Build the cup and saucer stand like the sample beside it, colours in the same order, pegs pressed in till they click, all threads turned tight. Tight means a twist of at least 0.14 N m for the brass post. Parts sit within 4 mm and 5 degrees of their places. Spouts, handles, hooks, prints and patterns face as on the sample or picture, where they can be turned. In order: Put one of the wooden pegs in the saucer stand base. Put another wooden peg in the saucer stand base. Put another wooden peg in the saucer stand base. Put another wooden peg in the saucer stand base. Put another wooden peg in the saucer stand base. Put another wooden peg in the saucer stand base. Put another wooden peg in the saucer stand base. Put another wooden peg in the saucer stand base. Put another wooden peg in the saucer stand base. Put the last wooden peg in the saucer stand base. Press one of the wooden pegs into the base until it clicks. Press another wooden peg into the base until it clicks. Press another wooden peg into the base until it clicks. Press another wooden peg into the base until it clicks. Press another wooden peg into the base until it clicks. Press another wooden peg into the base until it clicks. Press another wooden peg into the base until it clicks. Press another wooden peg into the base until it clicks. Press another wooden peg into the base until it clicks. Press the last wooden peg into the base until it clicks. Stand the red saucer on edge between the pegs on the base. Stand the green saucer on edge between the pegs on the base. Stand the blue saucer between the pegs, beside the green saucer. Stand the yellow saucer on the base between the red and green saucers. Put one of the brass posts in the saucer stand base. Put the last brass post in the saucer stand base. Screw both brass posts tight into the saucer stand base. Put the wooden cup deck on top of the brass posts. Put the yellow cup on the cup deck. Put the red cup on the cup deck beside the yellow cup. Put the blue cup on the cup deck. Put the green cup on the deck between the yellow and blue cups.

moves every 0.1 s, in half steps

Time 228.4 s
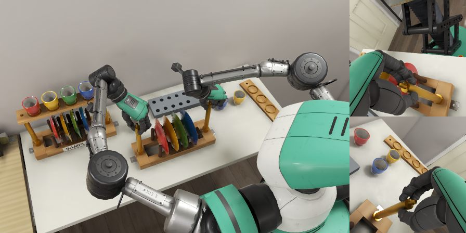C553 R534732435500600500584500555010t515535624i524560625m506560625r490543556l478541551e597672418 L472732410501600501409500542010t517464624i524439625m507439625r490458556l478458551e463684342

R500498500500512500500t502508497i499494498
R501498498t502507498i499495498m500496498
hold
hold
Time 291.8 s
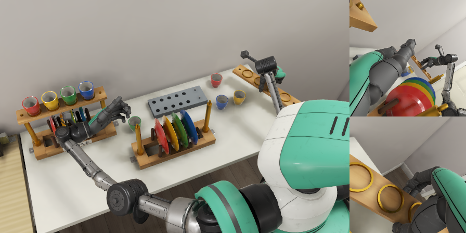C553 R599756483500600500566500575051t515512624i524578626m507578625r490541557l478541552e614757403 L463735420599500483483500401000t564405580i523420605m505416611r487422606l468431591e471730347

R495490509500462500500r500501499l500501499
R495488509500462500500
R497488508500464500500
R497488508502464501500
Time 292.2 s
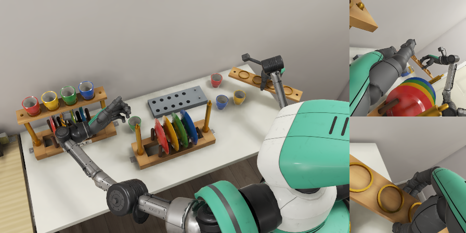C553 R598754485500600500543500590051t515512624i524578626m507578625r490542556l478542551e618757404 L463735420599500483483500401000t564405580i523420605m505416611r487422606l468431591e470730347

R497490508502462501500e531502506
R495490506500462500500e545498514
R494488505500462500500e548494517
R493488502500462500500e545492514
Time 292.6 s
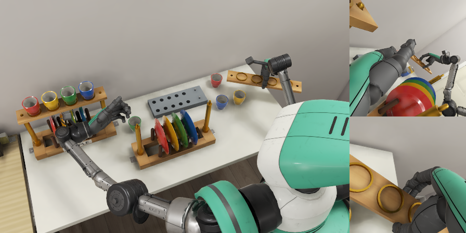C553 R596752487501600500517500599051t515512624i524578626m507578625r490542556l478542551e626757406 L463735421599500483483500401000t564405580i523420605m505416611r487422606l468431591e470730347

R494486501499462502500e535494510
R496486499500464503500
R495486496502464501500
R495486496500462500500
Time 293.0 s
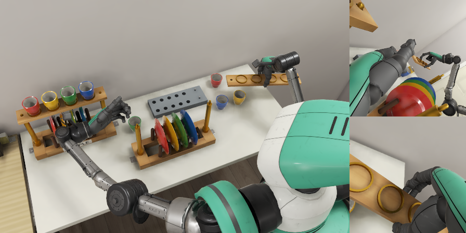C553 R595750487500600500490500599051t515512624i524578626m507578625r490542556l478542551e631756407 L463735420599500483483500401000t564405580i523420605m505416611r487422606l468431591e470730347

R495486494500462500500
R495484494500464500500
R491478488500468500500
R487466480499472502500
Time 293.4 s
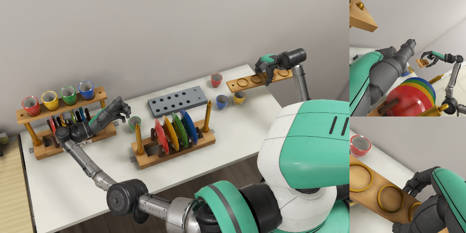C553 R594746485500600500465500594051t515512624i524578626m507578625r490542556l478542551e633755409 L463735421599500483483500401000t564405580i523420605m505416611r487422606l468431591e470730347

R476444462499484502500
R470426444500494500500
R463418434e477476523
R462416431500500500500e531452544
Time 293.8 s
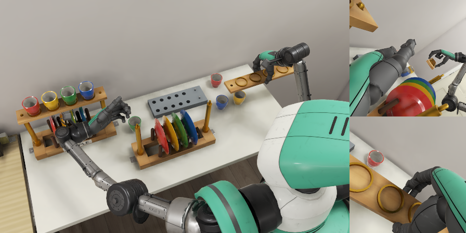C553 R587731473500600500460499592051t515512624i524578626m507578625r490542556l478542551e630751413 L463735420599500483483500401000t564405580i523420605m505416611r487422606l468431591e470730347

R455422430e582420561
R451434429e584400562
R438446430e547400551
R430458436e511414541
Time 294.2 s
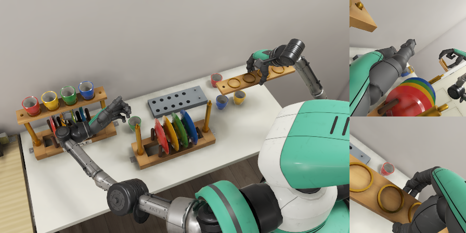C553 R576719459501600501460500592051t515512624i524578626m507578625r490542556l478542551e643733424 L464735421599500483483500401000t564405580i523420605m505416611r487422606l468431591e471730347

R452476461e499448524
R481490485e498480509
hold
R502498501499502502500
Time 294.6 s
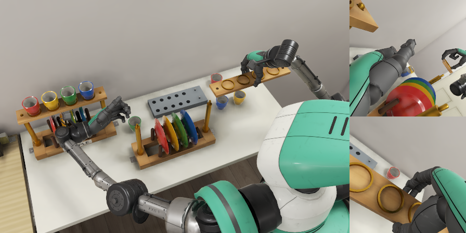C553 R571717455500600500460500592051t515512624i524578626m507578625r490542556l478542551e643726428 L463735421599500483483500401000t564405580i523420605m505416611r487422606l468431591e470730347

hold
hold
R500498500
hold
